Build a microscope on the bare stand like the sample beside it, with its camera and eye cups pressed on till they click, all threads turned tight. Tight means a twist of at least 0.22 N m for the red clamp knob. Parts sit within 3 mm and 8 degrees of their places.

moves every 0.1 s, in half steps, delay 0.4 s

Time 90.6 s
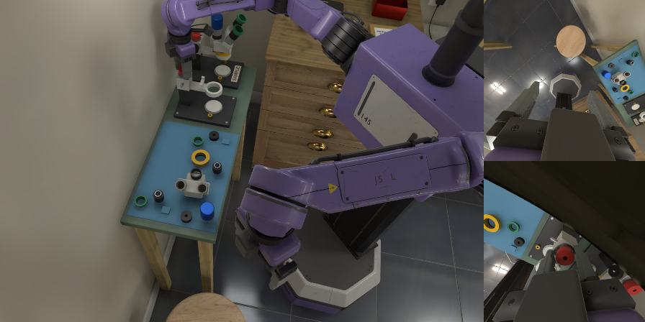C555 R464711478500600499438501578041e541660513 L517652305500600500446500584094e599595323

R500500500500398502500
R500500500500448502483
R500500500500522500500
R500500500500582500500
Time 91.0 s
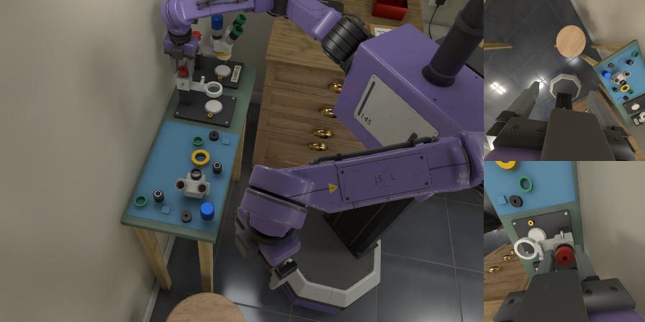C555 R464711478500600499400500508041e541662512 L517652305500600500446500584094e599595323

R500500500500622500500
R500500500500638498500
R502500500500644498500e498496500
R502500500500646498500
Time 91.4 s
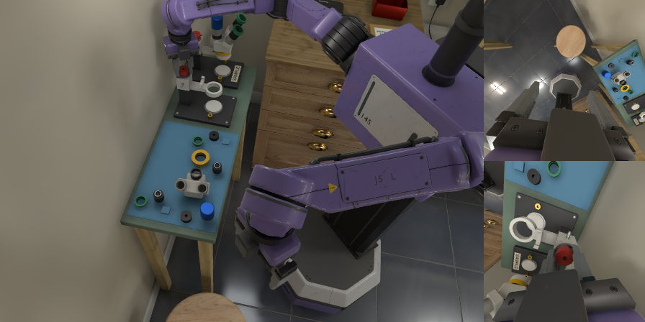C555 R464711478500600499405500470032e541663512 L517652306500600500446500584094e599595323

R502500500500648498500
R502500498500648498500
R502500498500648498500
R502500498498648498500
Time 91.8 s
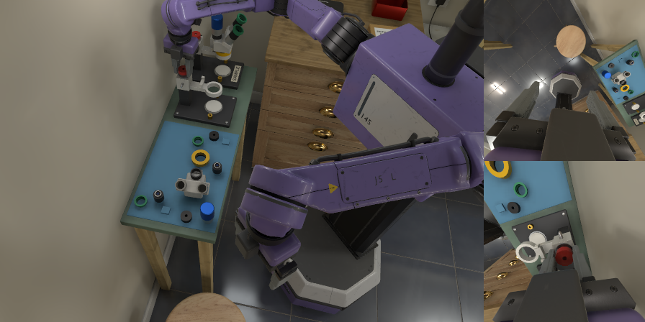C555 R464711478500600499408500539032e541661512 L517652305500600500446500584094e599595323

R502500498498648498500
R502500498498646498500
R502500498498646498500
R502500498498646498500
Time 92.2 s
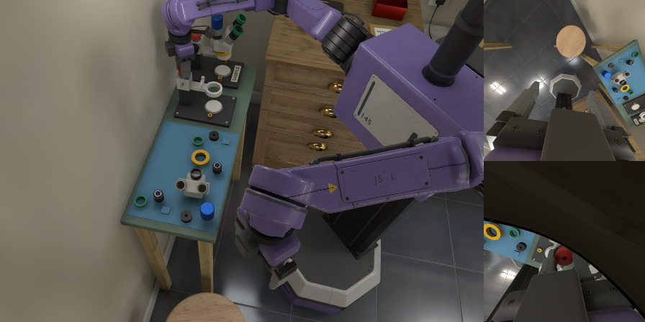C555 R464711478499600500465500594032e541660513 L517652306500600500446500584094e599595323

R502500498498648500500
R502500498498648500500
R502500498498648500500
R502500498498640500500
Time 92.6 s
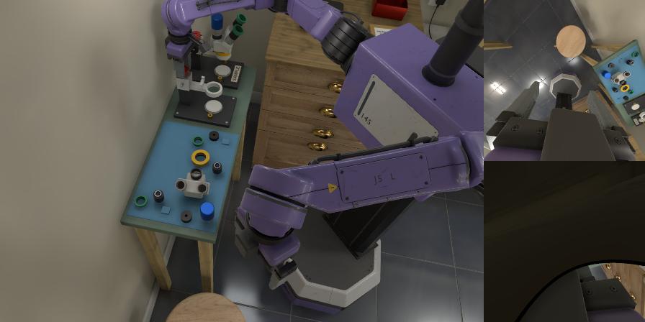C555 R464711479500600500544500590032e541658513 L517652306500600500446500584094e599595323

R502500498500602500500
R500500498500558500500
hold
hold
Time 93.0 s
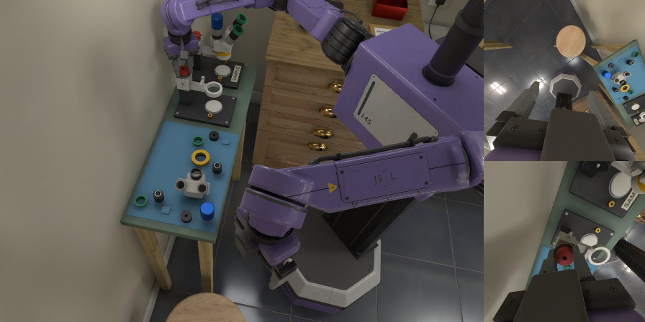C555 R464711479500600500595500530032e541657513 L517652306500600500446500584094e599595323

hold
hold
R500500498500456500510
R500500498498410500509e504510501
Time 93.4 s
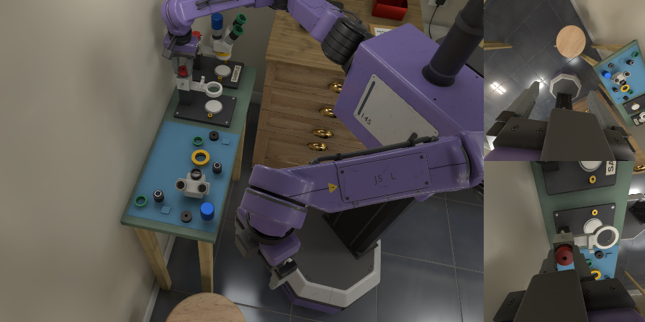C555 R464711479500600500599500486032e541656513 L517652306500600500446500584094e599595323

R500500498500374500500
R500498500500360502500
R502500500500356502500
R502500500500354500500
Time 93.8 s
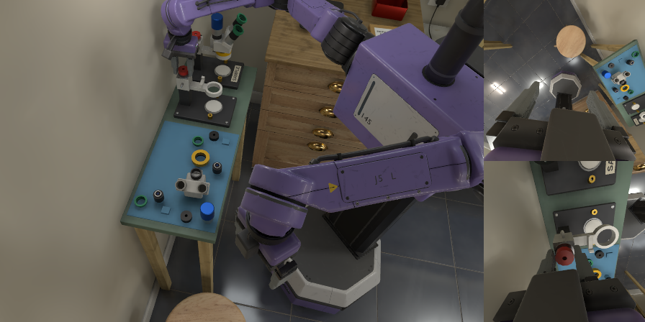C555 R464711479500600500599500490042e541656513 L517652306500600500446500584094e599595323

R502500500500352500500
R500500500500352500500
R498498500500352500500
R500500500500352500500
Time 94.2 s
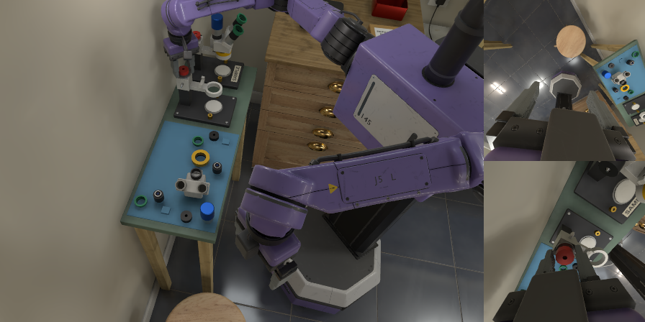C555 R464711478500600499582501558041e541658513 L517652305500600500446500584094e599595323

R500500500500352500500e500512498
R500498500500354502500
R500498500500354502500
R500500500500354502500
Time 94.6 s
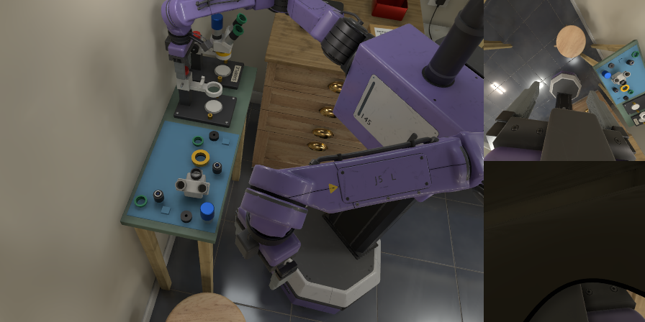C555 R464711478500600499514501599041e541659513 L517652305500600500446500584094e599595323

R500500500500352500500
R502500500500352500500
R500500500500352502500e502514498
R500500500500360502500
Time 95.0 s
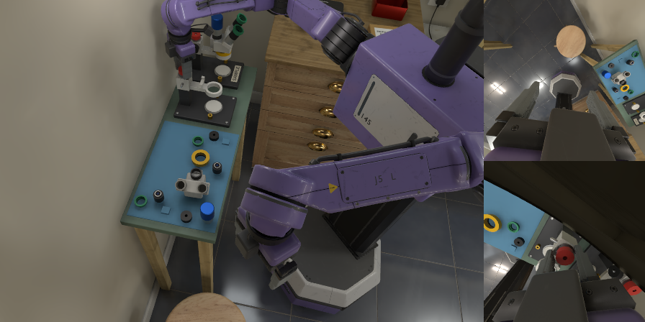C555 R464711478500600499437501578041e541660513 L517652306500600500446500584094e599595323

R500500500500398502500
R500500500502450500483
R500500500500522500500
R500500498500582500500
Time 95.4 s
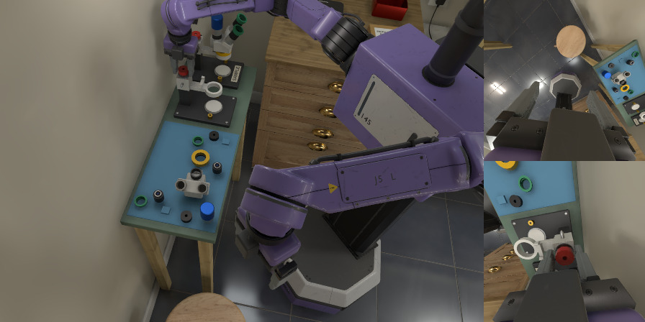C555 R464711478500600499400500508041e541662512 L517652305500600500446500584094e599595323

R500500498500622500500
R500500498500638498500e498496500
R502500498500644498490
R502500498500646498500
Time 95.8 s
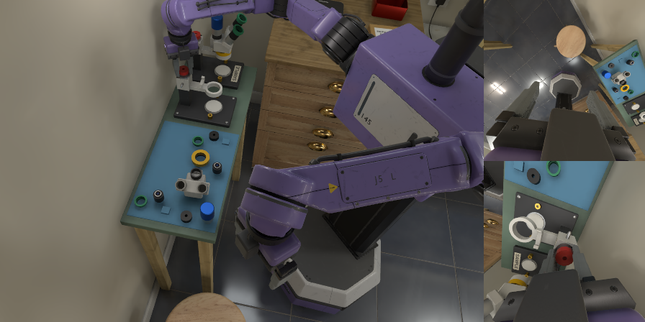C555 R464711478500600499405500470032e541663512 L517652305500600500446500584094e599595323

R502500498500648498500
R502500498500648498500
R502500498498648498500
R502500498498648498500
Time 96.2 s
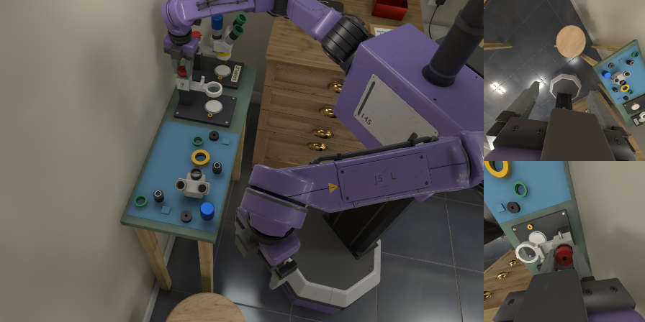C555 R464711478500600499408500539032e541662512 L517652306500600500446500584094e599595323

R502500498498648500500
R502500498498646500500
R502500498498646500500
R502500498498646498500
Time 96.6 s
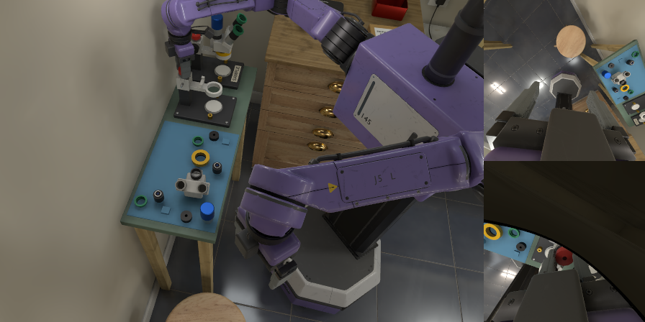C555 R464712479500600500465500594032e541660513 L517652306500600500446500584094e599595323

R502500498498648498500
R502500498498648500500
R500500498500648500500
R500500498500640500500
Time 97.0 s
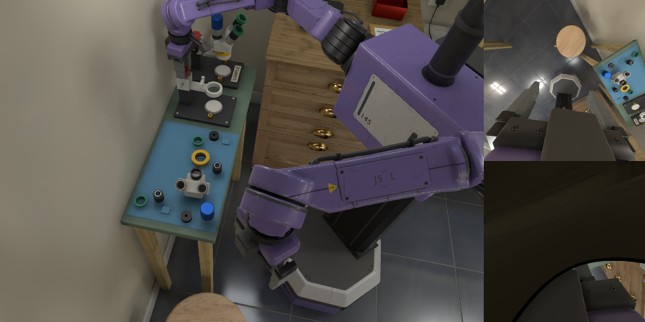C555 R464712479500600500544500590032e541658513 L517652306500600500446500584094e599595323

R500500498500602500500
R500500498500552500510
R500500498500480500509
R502500498500418500500
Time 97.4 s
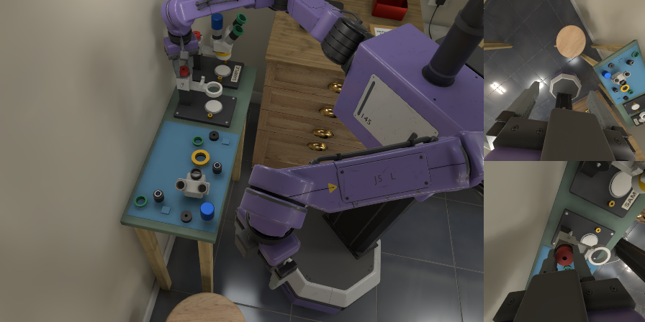C555 R464712479500600500595500530032e541657513 L517652306500600500446500584094e599595323

R502498500500378500500e504510501
R500498500500360500500
R500500500500356500500
R500500500500354500500
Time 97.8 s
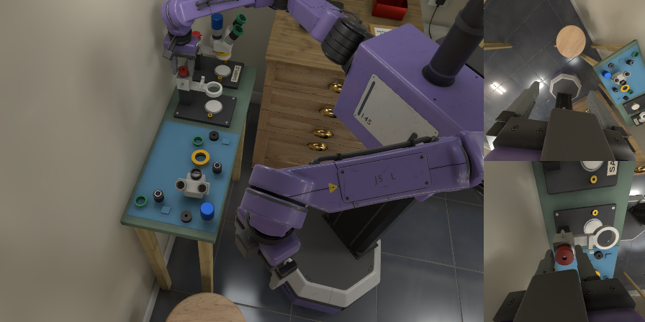C555 R464712478500600500600500491041e541656513 L517652306500600500446500584094e599595323

R500500500500354500500
R500500500500352500500
R500500500500352500500
R500500500500352502500e500514498
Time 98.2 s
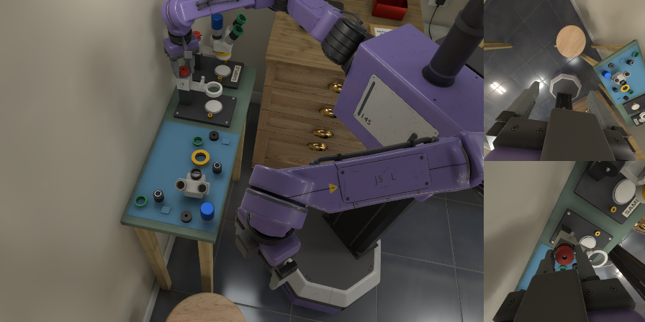C555 R464712478500600500581500558041e541658513 L517652306500600500446500584094e599595323

R502500500500354500500
R500498500500354500500
R500498500500354500500
R500500500500352500500
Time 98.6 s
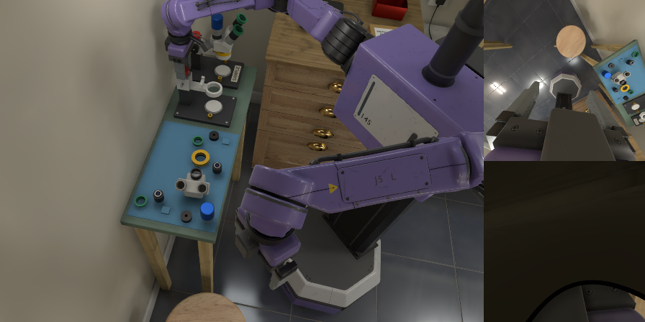C555 R464712478500600500514500599041e541658513 L517652305500600500446500584094e599595323

R500500500500352502500
R500500500500352502500e502516498
R500500500500352502500
R500500500500360500500
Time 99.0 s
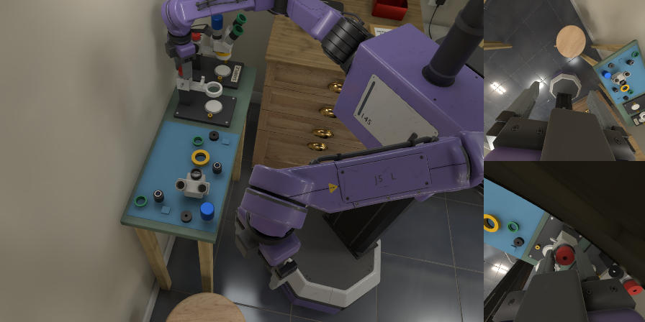C555 R464712478500600500438500578041e541660513 L517652306500600500446500584094e599595323

R500500500500398500500
R500500500500442500500
hold
hold
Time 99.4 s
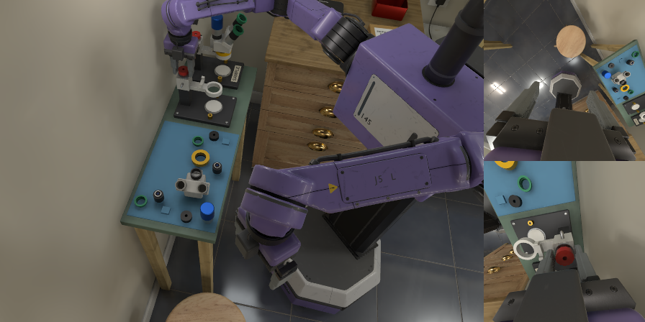C555 R464712478500600499400500508041e541662512 L517652306500600500446500584094e599595323

hold
hold
R500498498500546500483
R502498498500590500500
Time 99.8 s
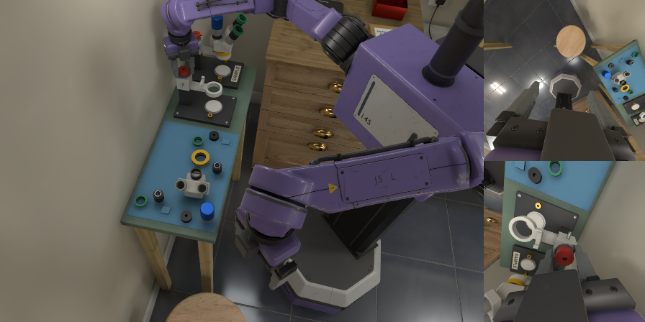C555 R464712478500600499407500464041e541663512 L517652305500600500446500584094e599595323

R500500498500626500500
R502500498500640498500
R502500498500646498500e498496500
R502500498500648498490
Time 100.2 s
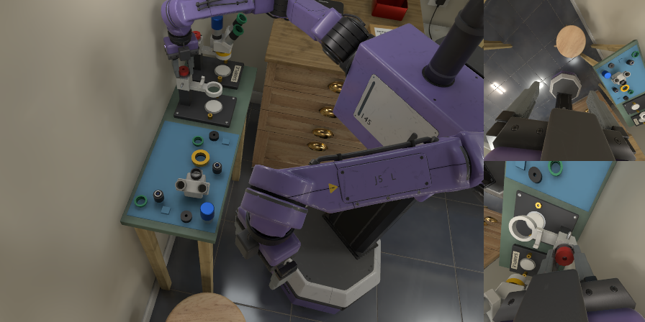C555 R464712478500600499405500468032e541663512 L517652306500600500446500584094e599595323

R502500498500648498500
R502500498500648498500
R502500498498646498500
R502500498498646498500
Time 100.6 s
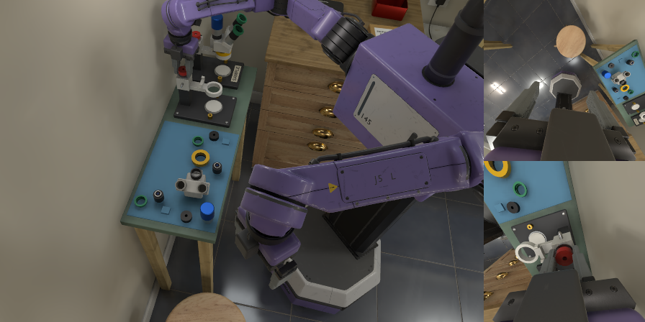C555 R464712478500600500408500539032e541661513 L517652306500600500446500584094e599595323

R502500498498648498500
R502500498498648498500
R502500498498648500500
R502500498498648500500
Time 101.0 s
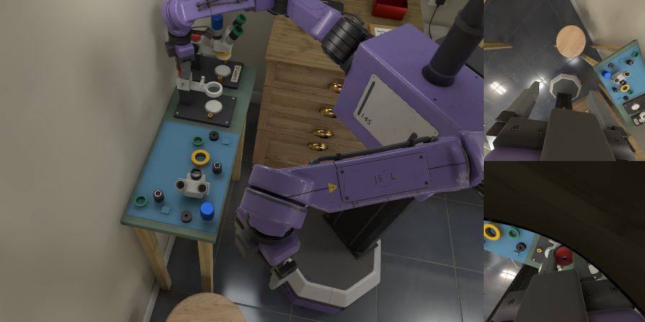C555 R464712479499600500465500594032e541660513 L517652306500600500446500584094e599595323

R502500498498648500500
R502500498498648500500
R502500498498646500500
R500500498498640500500
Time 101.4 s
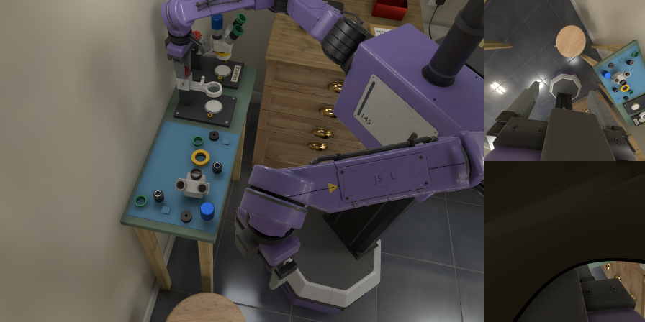C555 R464712479500600500544500590032e541658513 L517652306500600500446500584094e599595323

R500500498498602500500
R500500498498552502510
R500500498498480502509
R500500498498418502500
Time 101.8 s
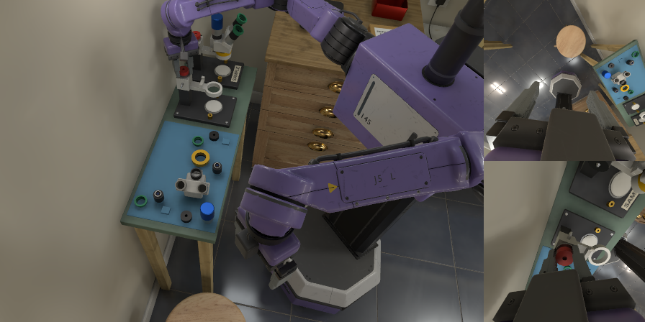C555 R464712479500600500596500530032e541657513 L517652306500600500446500584094e599595323

R502498500500378500500
R500498500500360500500e500514498
R500498500500356500500
R500500500500354500500
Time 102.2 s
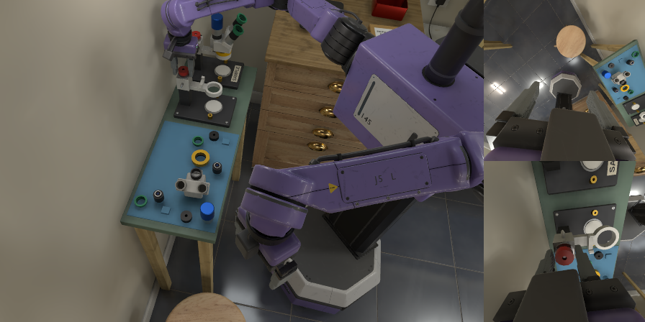C555 R464712478500600500600500492041e541657513 L517652306500600500446500584094e599595323

R500500500500354502500
R500500500500352502500
R500500500500352502500
R502500500500352500500
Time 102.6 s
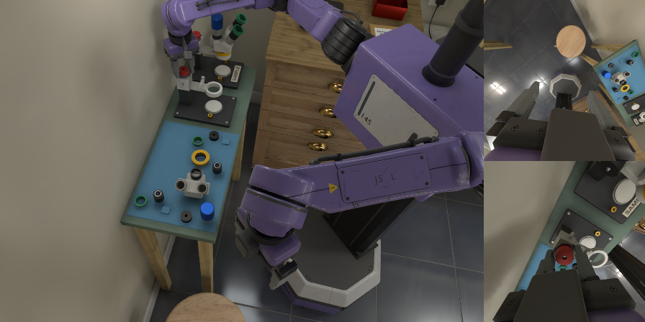C555 R464712478500600499581500558041e541658513 L517652306500600500446500584094e599595323

R500500500500354500500
R500500500500354500500
R500500500500354502500
R500498500500352502500
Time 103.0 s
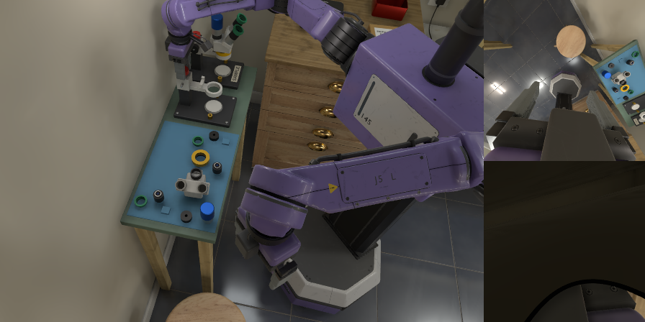C555 R464712478500600499514501599041e541659513 L517652305500600500446500584094e599595323

R502500500500352502500e500514498
R500500500502352502500
R500500500502352500500
R500500500500360500500
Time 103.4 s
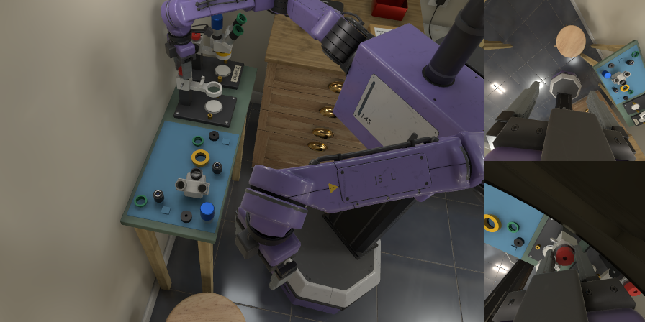C555 R464712478500600499438501578041e541660513 L517652305500600500446500584094e599595323

R500498500500398500500
R502500500500450500483
R500500500500522500500
R500500500500582500500
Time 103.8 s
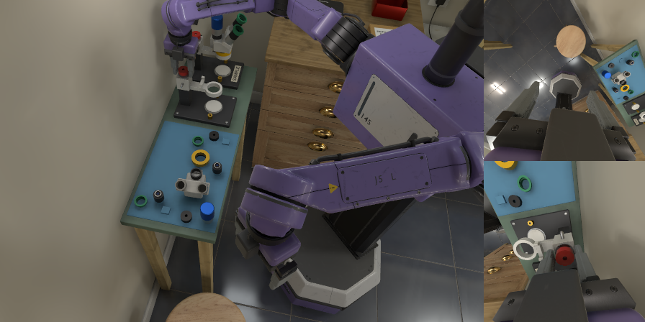C555 R464712478500600499400500508041e541662512 L517652306500600500446500584094e599595323

R500500500500622500500e500500500
R500500500500638500500
R500500500500644500500
R502500500500646500500
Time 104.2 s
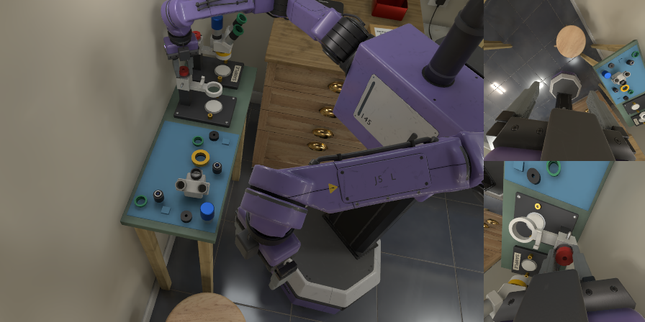C555 R464712478500600499405500470032e541662512 L517652305500600500446500584094e599595323

R502500498500648498500
R502500498500648498500
R502500498500648498500
R502500498500642498500
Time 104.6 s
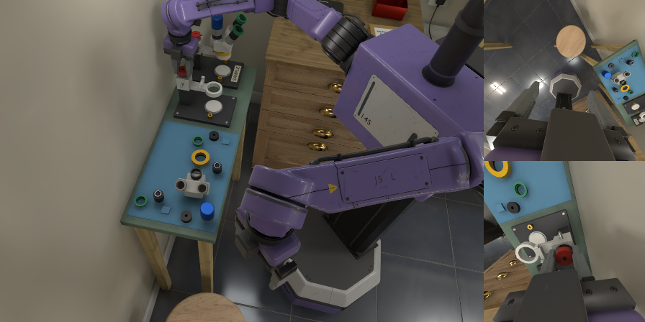C555 R464712478500600499408500539032e541662512 L517652305500600500446500584094e599595323

R502500498500616498500
R502500498500588498500
R502500498500566498500
R502500498500554500500
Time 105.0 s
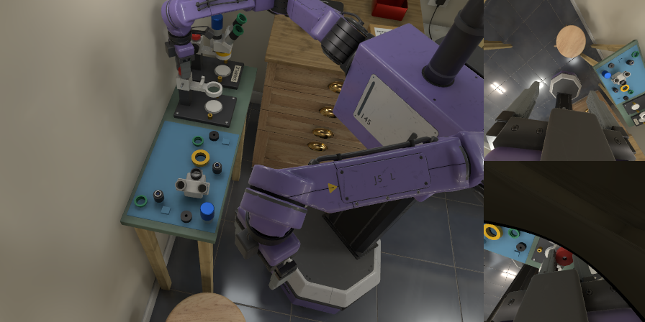C555 R464712478500600500465500594032e541660513 L517652306500600500446500584094e599595323

R502500498500550500500
R502500498498554500500
R502500498498578500500
R502500498498608500500
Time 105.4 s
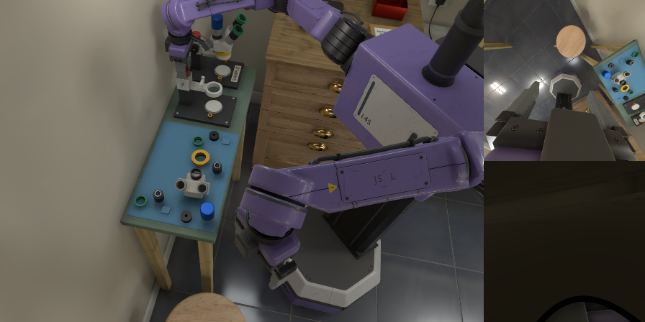C555 R464712479500600500521500598032e541659513 L517652306500600500446500584094e599595323

R502500498498630500500
R502500498498642500500
R502500498498646500500
R502500498498640500500
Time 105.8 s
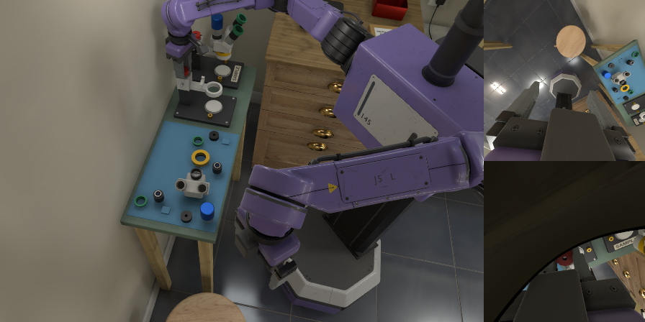C555 R464712479500600500550500586032e541658513 L517652306500600500446500584094e599595323

R502500498498602500500
R500500498498558500500
hold
hold
